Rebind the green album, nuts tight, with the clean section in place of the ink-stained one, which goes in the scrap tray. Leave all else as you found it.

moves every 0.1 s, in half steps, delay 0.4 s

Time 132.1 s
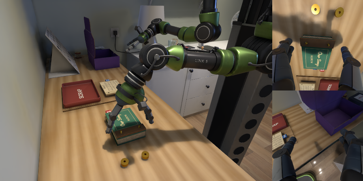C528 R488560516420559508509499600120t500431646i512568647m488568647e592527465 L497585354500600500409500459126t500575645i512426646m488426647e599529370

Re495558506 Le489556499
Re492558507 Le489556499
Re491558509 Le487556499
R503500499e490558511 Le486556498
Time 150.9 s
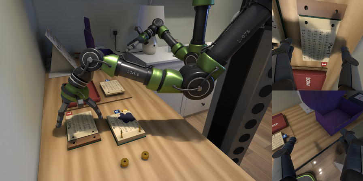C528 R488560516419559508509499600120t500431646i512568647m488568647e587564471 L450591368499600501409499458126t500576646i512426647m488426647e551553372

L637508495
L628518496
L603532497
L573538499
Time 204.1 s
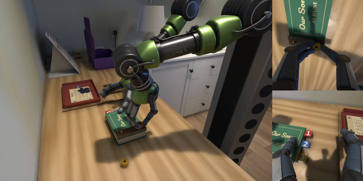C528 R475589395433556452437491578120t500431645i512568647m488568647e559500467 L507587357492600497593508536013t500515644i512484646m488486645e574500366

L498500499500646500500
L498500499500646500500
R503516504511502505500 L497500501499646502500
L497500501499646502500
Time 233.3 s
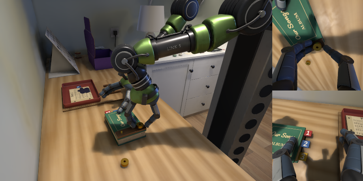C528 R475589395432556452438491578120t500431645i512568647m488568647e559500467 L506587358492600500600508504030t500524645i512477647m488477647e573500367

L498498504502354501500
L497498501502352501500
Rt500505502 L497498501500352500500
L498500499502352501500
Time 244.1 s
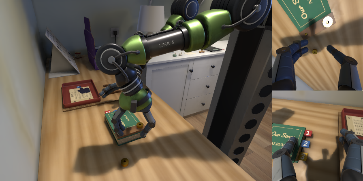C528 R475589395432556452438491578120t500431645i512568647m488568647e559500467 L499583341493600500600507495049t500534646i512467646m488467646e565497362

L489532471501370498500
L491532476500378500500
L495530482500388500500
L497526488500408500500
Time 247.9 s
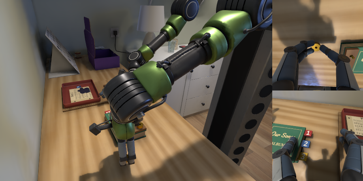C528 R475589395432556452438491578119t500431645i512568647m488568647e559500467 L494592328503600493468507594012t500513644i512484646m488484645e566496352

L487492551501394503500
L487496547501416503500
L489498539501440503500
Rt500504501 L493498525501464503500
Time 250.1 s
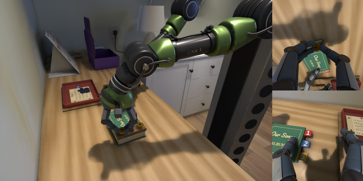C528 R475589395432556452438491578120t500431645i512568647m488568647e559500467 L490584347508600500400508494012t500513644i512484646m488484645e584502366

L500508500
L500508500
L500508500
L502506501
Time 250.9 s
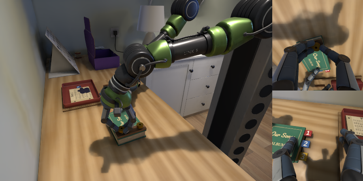C528 R475589395432556452438491578120t500431645i512568647m488568647e559500467 L489586350508600500400508494012t500513644i512484646m488484645e583502367

L501498498
Rt500504501
hold
hold
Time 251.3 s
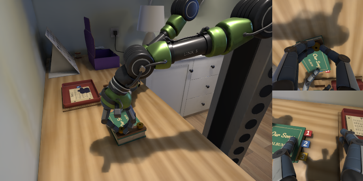C528 R475589395432556453438491578120t500431645i512568647m488568647e559500467 L489587350508600500400508494012t500514644i512484646m488484645e583502367

L500498500500516500500
L500500500500536500500
Rt500504502 L502500501500566500500
L501500503500592500500
L503500504500616500500
L503500504502632501500
L503500504502640501500
Rt500505502 L503500504504644502500
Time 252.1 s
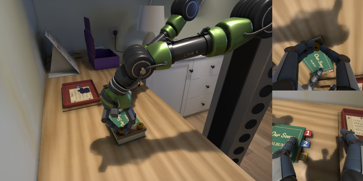C528 R475589395432556453438491578120t500431645i512568647m488568647e559500467 L489587350508600499401508510012t500514644i512485646m488484645e582502366

L503500504502646501500m500509498
L504500502503648499500
Rt500505501 L504500502503648499500
L504500500503646499500
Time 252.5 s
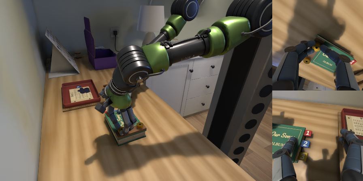C528 R475589395432556453438491578120t500430645i512568647m488568647e559500467 L490587351506600493429509570012t500514644i512485645m488485645e577501364

L504500500503646499500
L505500498501646498500
L505500498501646498500
L504500497499646497500
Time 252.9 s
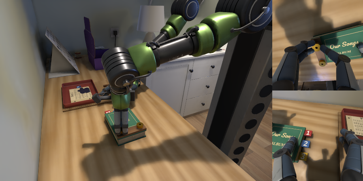C528 R475589395432556452438491578119t500431646i512568647m488568647e559500467 L490587351499600491502509600012t500514644i512485645m488485646e567497361

L504500497499646497500
L504500495499648497500
L502500496499648497500
L502500496499648497500
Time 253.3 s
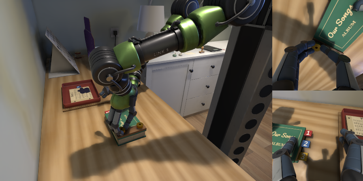C528 R475589395432556452438491578119t500431645i512568647m488568647e559500467 L491587351493600495574509567012t500514644i512485645m488485646e558494360

L500500496499646497500
Rt500504502 L500500496498646499500
L500500496498646499500
L499500497497646501500m500510496
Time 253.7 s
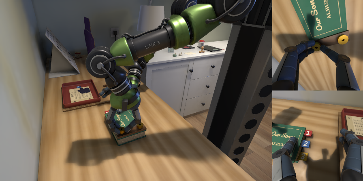C528 R475589395432556452438491578119t500431645i512568647m488568647e559500467 L491587350491600501599509491012t500514644i512485645m488485646e556493363

L497500496497646501500
Rt500504501 L496500498497646501500
L496500500497646501500
L497500501497644501500
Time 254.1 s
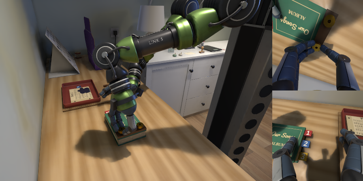C528 R475589395432556452438491578120t500431646i512568647m488568647e559500467 L491587349495600507561509422012t500514644i512485645m488485646e562496367

L497500501499642502500
L497500501499636502500
L497500501498622504500
L497500501500600504500
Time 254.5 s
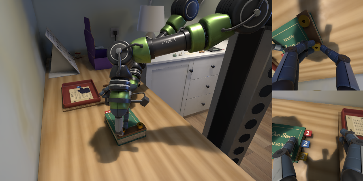C528 R475589395432556452438491578120t500431646i512568647m488568647e559500467 L490587349502600508484509402012t500514644i512485645m488485646e573500368

L497500501500574504500
L498500499501544503500
hold
hold
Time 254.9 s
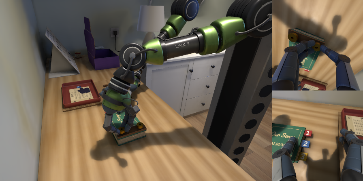C528 R475589395432556452438491578120t500431645i512568647m488568647e559500467 L490587350508600505420509440012t500514644i512485645m488485646e580502368

Rt500505501
hold
Lt500490496i500510496m500509496
Rt500505502 L501498498500494500500t500496499i500504499m500504499
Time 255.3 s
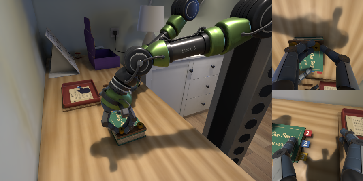C528 R475589395432556453438491578120t500431645i512568647m488568647e559500467 L490587350507600502405507469012t500514644i512485646m488485646e582502367

L502494501500486500500t500501500i500499500m500499500
L504494500500458500500t500502500i500498500m500498500
L504494500502426501500t500503500i500497500m500497500
L503496499502396501500t500503500i500496500m500496500
L503498499500376500500t500505500i500495500m500496500
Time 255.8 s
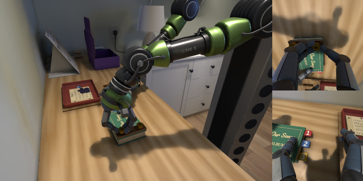C528 R475589395432556453438491578120t500431645i512568647m488568647e559500467 L490587350507600502405507469013t500515644i512484646m488484646e583502367

L502498496500362500500t500506500m500496500
L501498498497356501500t500506501i500497501
L501498498497352501500t500503501
L503498499498352499500
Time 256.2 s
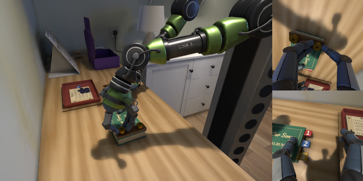C528 R475589395432556452438491578119t500431645i512568647m488568647e559500467 L490586350506600506425508434021t500519645i512481646m488480646e582502368

L503498499498352499500
L504498500500354500500
L504498502501354498500
L504498502501354498500
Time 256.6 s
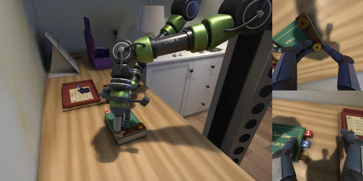C528 R475589395432556452438491578120t500431645i512568647m488568647e559500467 L491586350500600508496508400030t500525645i512477647m488477646e573500368

L504498502501352498500
L504498502499352497500
L503498504501352498500
L501500503501354498500
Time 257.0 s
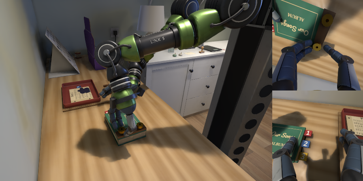C528 R475589395432556452438491578120t500431645i512568647m488568647e559500467 L491586350494600506571509430030t500525645i512477647m488477646e562496367

L501500503501354498500
L501500503501354498500
L501498503503352499500
L498498504502352501500
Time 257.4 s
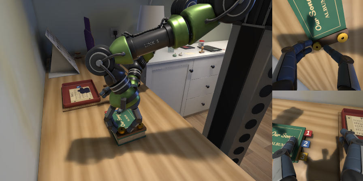C528 R475589395432556452438491578120t500431645i512568647m488568647e559500467 L491586350491600499599509505030t500525645i512477647m488477646e556493363

L496498503502352501500
L496500503502352501500
L499500502502354501500
L499500502502354501500
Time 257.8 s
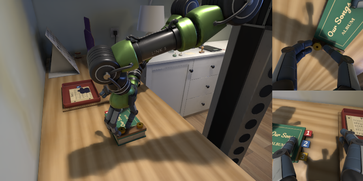C528 R475589395432556452438491578120t500431645i512568647m488568647e559500467 L491586350495600493563508577030t500525645i512477647m488477646e558494360

L500500500502354501500
L498500499502352501500
L498500499502354501500
L498500499499360502500
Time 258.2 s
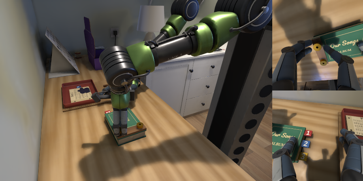C528 R475589395432556452438491578119t500431645i512568647m488568647e559500467 L490586350501600492486508599030t500525645i512477647m488477646e568498361

L498500499499370502500
Rt500504502 L496500500498392504500
L496502500500416504500
L497502501500448504500
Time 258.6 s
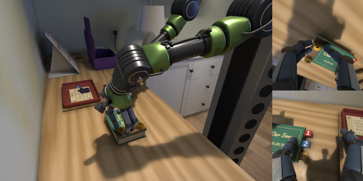C528 R475589395432556452438491578119t500431645i512568647m488568647e559500467 L490586350508600496418509556030t500525645i512477647m488477646e578501364

hold
hold
hold
hold
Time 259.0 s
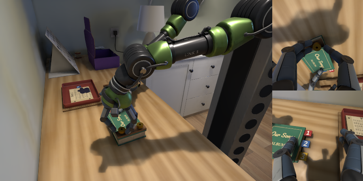C528 R475589395432556452438491578120t500431646i512568647m488568647e559500467 L490586350508600500400508501030t500525645i512477647m488477646e583502367

hold
hold
Rt500504501
L502500501501500498500
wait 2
L501500498
Rt500504501
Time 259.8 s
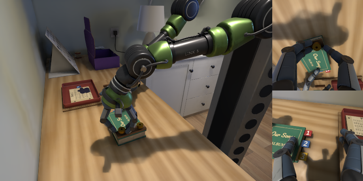C528 R475589395432556452438491578120t500431646i512568647m488568647e559500467 L490587350507600500400507494030t500525645i512477647m488477646e583502367

hold
hold
L501502503499502502500t500492500i500509500m500507501
L499502502499504502500t500498499i500502499m500501500
L501502503499506502500t500492498i500507498m500506499
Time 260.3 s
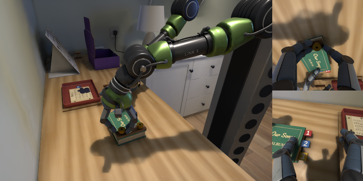C528 R475589395432556452438491578120t500431646i512568647m488568647e559500467 L490587350508600501401508494030t500525645i512477647m488477646e583502367

L500500500500508500500t500495500i500506500m500505500
L502500501500520500500t500497501i500504501
L500500500500536500500t500503501i500498501
L501500503500566500500t500496498i500503498m500503498
L501500503500592500500t500488495i500509496m500507497
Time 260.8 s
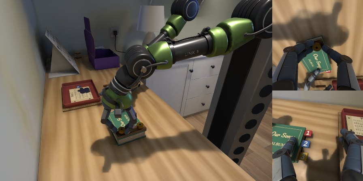C528 R475589395432556452438491578120t500431645i512568647m488568647e559500467 L490587350507600500400507495022t500520645i512482646m488480646e583502367

L501500503500614500500t500484493i500513495m500511495
L501500503502630501500t500489496i500509497m500507497
L503498504502638501500t500488495i500509497m500508497
Rt500505501 L503498504502644501500t500486494i500510496m500509496
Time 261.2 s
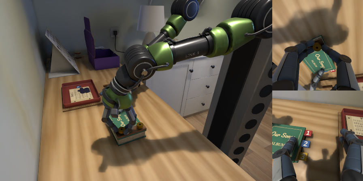C528 R475589395432556452438491578120t500431645i512568647m488568647e559500467 L490587350507600499401507513018t500519645i512483647m488484647e583502367

L504498502502644501500t500484494i500511496m500511496
L504498502502644501500
L504498502502644501500t500484493i500512495
L504498500501644498500m500511496
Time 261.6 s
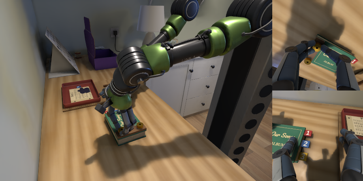C528 R475589395432556452438491578120t500431645i512568647m488568647e559500467 L490587350505600494431508572013t500516644i512486646m488486645e577501364

L503498499501644498500
Rt500505502 L504498497501644498500
L504498497501644498500
L504498497501644498500
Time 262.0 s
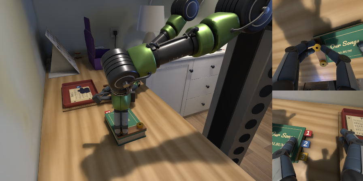C528 R475589395432556452438491578120t500431645i512568647m488568647e559500467 L490587351499600492505508600012t500515644i512486646m488486645e567497360

L502498496499644497500
Rt500505502 L502498496498644499500
L502498496498644499500
L500498496498644499500
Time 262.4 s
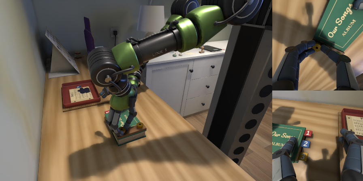C528 R475589395432556453438491578120t500431645i512568647m488568647e559500467 L491587350494600496576508565012t500515644i512486646m488486645e557493360

L499498497498644499500
L499498497498644499500
L499498497498644499500
L496498498498644499500
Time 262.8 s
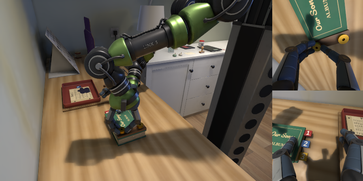C528 R475589395432556452438491578120t500431645i512568647m488568647e559500467 L491587350492600501599508489012t500515644i512486646m488486645e554492363

L496498498498644499500
Rt500504502 L498498499498644499500
L497498501497644501500
L497498501499644502500
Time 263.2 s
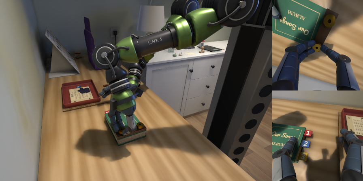C528 R475589395432556452438491578119t500431645i512568647m488568647e559500467 L491587350495600506561508421012t500515644i512486646m488486645e561496367

L497498501499640502500
L499498502499636502500
L499498502499622502500
Rt500504501 L499498502498600504500
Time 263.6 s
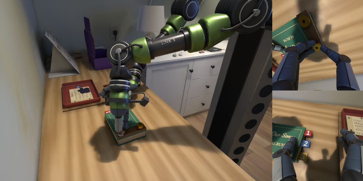C528 R475589395432556452438491578119t500431646i512568647m488568647e559500467 L490587349502600508484508402012t500515644i512486646m488486645e572500368

L499498502499574502500
L499498502501544503500t500486495i500512496
Lt500488495i500510496m500510496
L500498500t500490496i500508497m500508497
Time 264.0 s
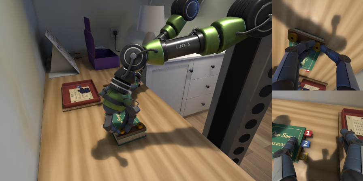C528 R475589395432556452438491578120t500431646i512568647m488568647e559500467 L490587350507600504420508441012t500515644i512486646m488486645e581502368

Lt500490496
Rt500504501
Lt500492497i500508498m500507498
L500496500500494500500t500497499i500503499m500503499
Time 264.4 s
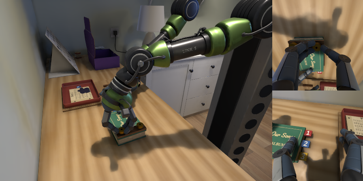C528 R475589395432556452438491578120t500431646i512568647m488568647e559500467 L490587350507600502405507470012t500515644i512486646m488486646e583502368

L500494500500486500500t500501500i500499500m500499500
L503494499500460500500t500502500i500498500m500498500
L503494499500428500500t500503500i500497500m500497500
L503496499500398500500t500504500i500496500m500497500
L503498499500376500500t500505500i500494500m500495500
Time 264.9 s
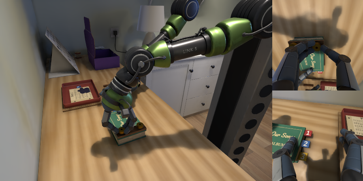C528 R475589395432556452438491578120t500431645i512568647m488568647e559500467 L490587350507600502405507470013t500516644i512485646m488485646e583502368

L502498496498362499500t500506500
L502498496498354499500t500503501i500497500m500496500
L502498496498352499500
L503500499498352499500
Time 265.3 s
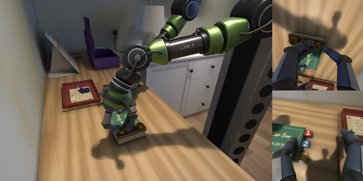C528 R475589395432556452438491578120t500431645i512568647m488568647e559500467 L490586350506600504420508441020t500520645i512482646m488482646e582502368

L503498499498352499500
L504498502498352499500
L504498502498354499500
L504498502499354497500
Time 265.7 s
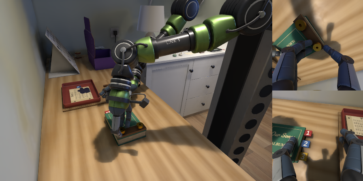C528 R475589395432556452438491578120t500431645i512568647m488568647e559500467 L491586350502600508486508401029t500524645i512477646m488478646e573500368

L504498502501354498500
L504498502501352498500
L503500504501352498500
L501498503501354498500
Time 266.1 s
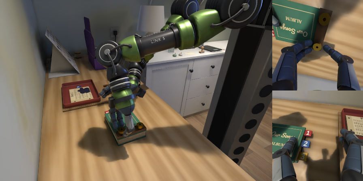C528 R475589395432556452438491578120t500431645i512568647m488568647e559500467 L491586350495600506563508423029t500524646i512477646m488477646e562496367

L501500503501354498500
L499498502503354499500
L499500502502352501500
L501498503502352501500
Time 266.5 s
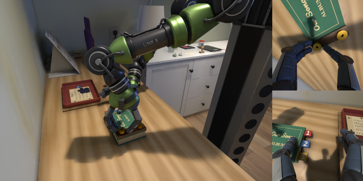C528 R475589395432556452438491578120t500431645i512568647m488568647e559500467 L491586350492600500600508495029t500524646i512477646m488477646e555492363

L501500503503352499500
L499498502503352499500
L496500503502354501500
L497500501502354501500
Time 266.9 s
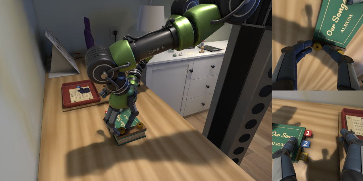C528 R475589395432556452438491578120t500431645i512568647m488568647e559500467 L490586350494600495571508570029t500524646i512477646m488477646e557493360

L499500502502354501500
L500498500502352501500
Rt500504502 L498498499500356500500
L498500499499362502500
